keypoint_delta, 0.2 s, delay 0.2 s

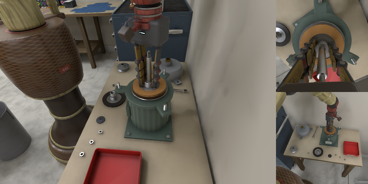R 18 278 378, 0 100 0, 80 0 -60, 29. Camera 1191, -4 66 75, 100 6 0

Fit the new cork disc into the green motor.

R500507500505500497496500504
